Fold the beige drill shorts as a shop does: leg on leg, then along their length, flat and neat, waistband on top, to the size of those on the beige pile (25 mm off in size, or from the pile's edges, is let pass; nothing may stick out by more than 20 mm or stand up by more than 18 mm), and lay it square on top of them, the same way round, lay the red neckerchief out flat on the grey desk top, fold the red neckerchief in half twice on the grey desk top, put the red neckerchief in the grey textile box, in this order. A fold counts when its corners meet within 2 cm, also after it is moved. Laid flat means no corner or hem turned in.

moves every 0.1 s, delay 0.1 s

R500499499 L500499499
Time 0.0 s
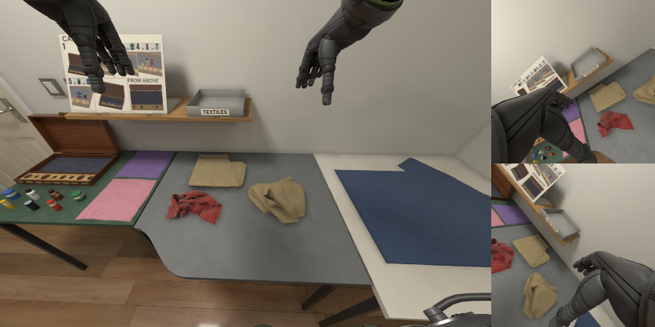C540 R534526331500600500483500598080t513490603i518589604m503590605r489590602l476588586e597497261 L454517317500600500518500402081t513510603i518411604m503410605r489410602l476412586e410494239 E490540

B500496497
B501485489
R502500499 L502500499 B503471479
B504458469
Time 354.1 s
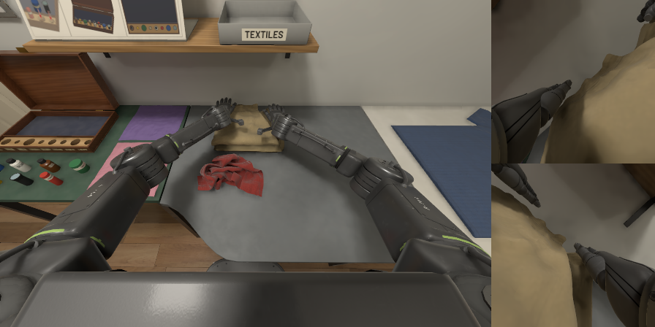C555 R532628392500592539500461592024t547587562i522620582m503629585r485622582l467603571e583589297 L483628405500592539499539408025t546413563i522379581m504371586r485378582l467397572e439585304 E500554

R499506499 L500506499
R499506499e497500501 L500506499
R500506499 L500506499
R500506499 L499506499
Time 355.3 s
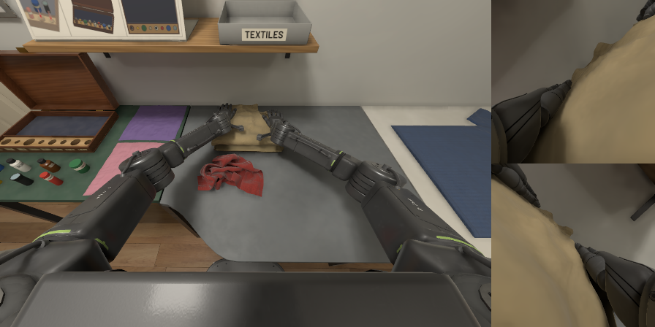C555 R532635392500592539500460592025t547587562i522620582m503629586r485622582l467603571e581591296 L483636405500592539499539408025t546413563i522379581m504371586r485378582l467397572e443588304 E500554

R500506499 L500506498
R500506499m501500500 L500506498
R499506499 L499506499
R499507499m500499501 L499506499t501500500
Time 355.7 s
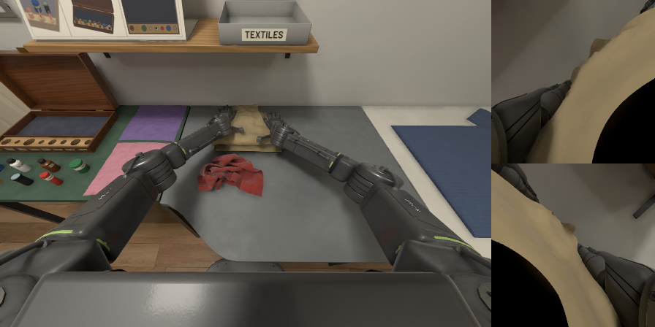C555 R532638392500592540500460592025t547587562i522620581m504630584r485622582l467603571e580593296 L483638405500592540499540408025t546413563i522379581m504371586r485378582l467397572e444589303 E500554

R499507499m500498502 L500507499
R500507499 L500508499
R500508499 L500509499
R500508499 L499509499i500501501r501500500
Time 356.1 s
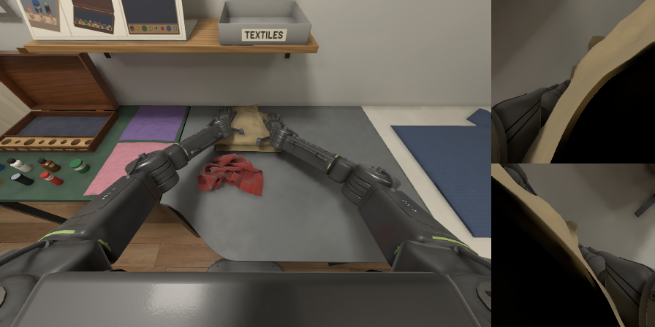C555 R532640392500592540501460592025t547588562i522621581m504629585r485622582l467603571e579594296 L483640406500592540499540408025t546412562i522379581m504371586r485378582l467397572e446589304 E500554

R500500500500500500500 L500500499500500500500
R500498500t500499501 L499498499t501501501
Ri500499502 Lm500501500r500501501
Ri500499502 Li500501501
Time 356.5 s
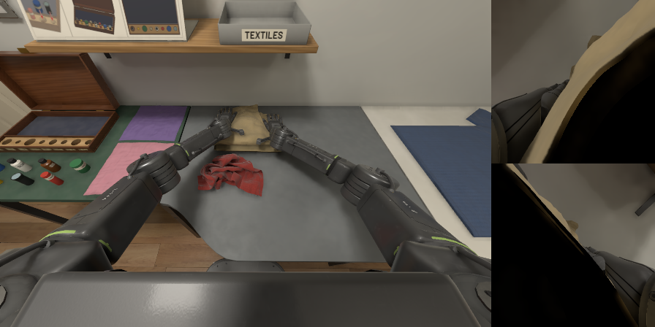C555 R532640393500592540501460592024t546588562i522621580m504629586r485622582l467603571e579594296 L483640406500592540499540408025t546412562i522379581m504371586r485378581l467397572e446589304 E500554

Ri500498502 Lr500501500
Lm500499500l500501500
Rm500501500
hold
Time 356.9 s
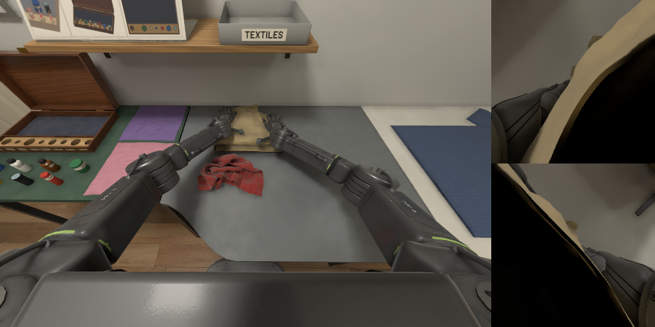C555 R532640392500592540501460592024t546587563i522620582m504628586r485622582l467603571e579594295 L483640405500592540499540408025t547413562i523380581m504371585r485379582l467397572e446589303 E500554

Lm500500499r500500501l500499500
Ll500500501
R500501499500500499500t501500500 L499502498t500501501m500499498l500500501
R500503499m500499500 L499504498m500499498
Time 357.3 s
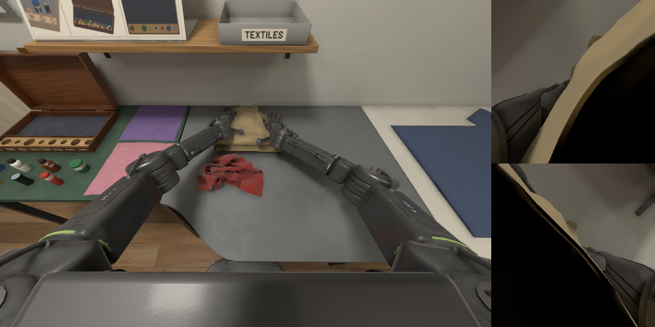C555 R532640392500592540501460592025t546587563i522620582m504630585r485622582l467603571e579594295 L483640405500592540499540408024t547413562i522380582m504372587r485378582l467397572e446589303 E500554

R500504499 L499505498
R500504499 L499505499m500498497
R500504499 L499505499m500498497l500500499
R500504499 L499505499m500498496r500500499l500500499
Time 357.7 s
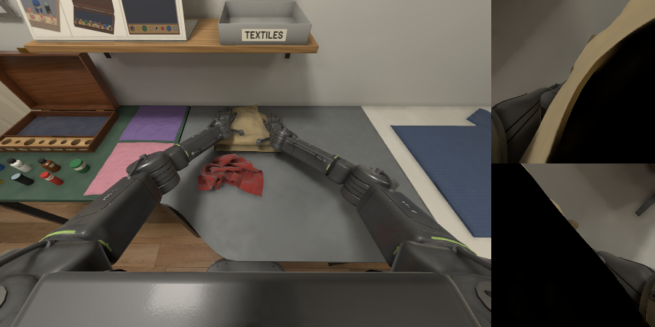C555 R532641392500592540501460592024t547588562i522621581m504629585r485622582l467603571e578594296 L483641405500592540499540408024t546413562i522380581m504372587r485378582l467397572e446590303 E500554

R500505499 L499505499m500498496l500500499
L499506499m500498496l500501499
R500505499t501499501 Lm500498494l500501499
Rm500500501 Lm500497493r500500501
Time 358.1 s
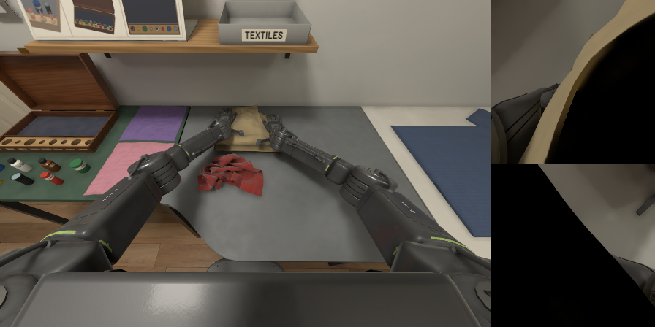C554 R532642393500592540501460592024t546588562i522621580m504629585r485622581l467603571e578595296 L483641406500591540499540409025t546413562i523380581m504371586r485378581l467398573e447590304 E500554

R500505500i500498503r501499501 L499506499l499499496
R500505500 Lm500500501
R501505499 L499506498m500502505r500501502l499498498
R501506499i500497504 Ll499498497
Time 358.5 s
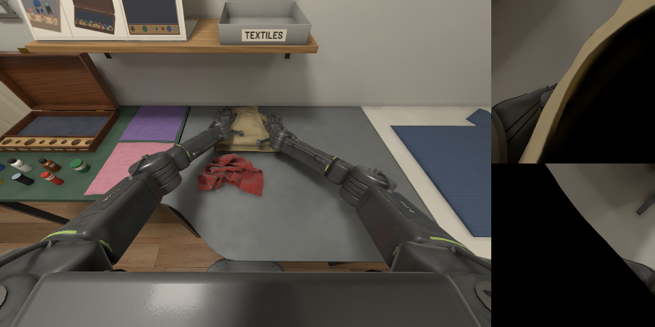C554 R532642393500592540501460592025t546588562i523622580m504630585r485622582l467603571e578595296 L483642406501591540499540409026t547413562i523379581m504368580r485377581l466397570e447590304 E500554

L499506499m500502503r500502502l500499499
Ri500497503m500499502 Lr499501501l500499501
Ri500498502 Lr499501501l500499501
Rm500499501 L499505499499500501500t501502502i500502502m500501501r500502502l501502503
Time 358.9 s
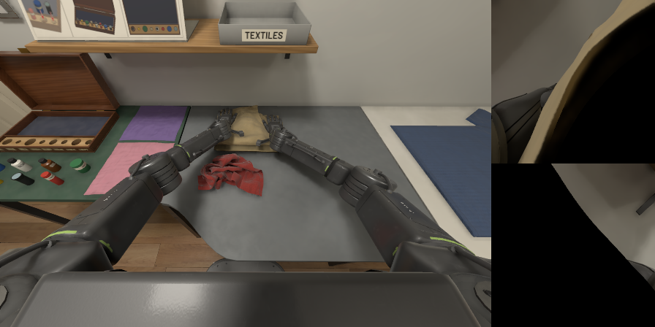C554 R532642393500591540501460591025t546588562i523621581m504629585r485622582l467603571e578595296 L483642406501592540499540408025t546413562i523379580m504371585r485377581l465394568e447590304 E500554

Rt501499502m500499501 Lr500503503
Lt500502502l501502503
Rm500499500 Lt498501502i499502503
Rt502498501i500499500m501499499
